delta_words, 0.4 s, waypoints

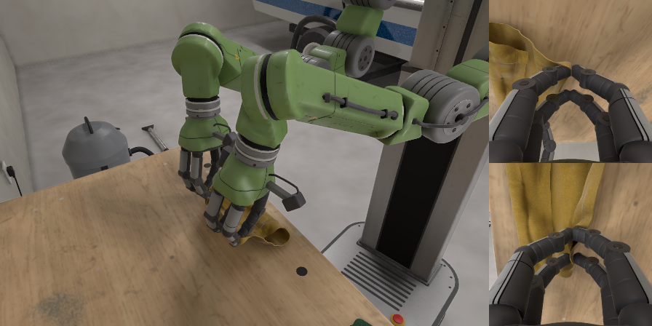R -80 427 519, -1 98 -19, -76 -13 -64, 0, tips 19 -2 146, 18 7 147, -18 10 148, -18 -6 147. L -34 409 394, -27 96 1, -61 -16 -77, 0, tips 18 6 148, 18 -5 147, -18 -5 148, -18 5 148. Camera 1364, -1 58 82, 100 3 0

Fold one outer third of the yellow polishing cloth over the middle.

R right 22 up 4 away 15 ccw 7 tipleft 1t500529479i500458468m500456467r500543465 L right 32 up 7 away 21 tipnear 2 cw 13 tipright 1t500473483i500534477m500536475r500463474
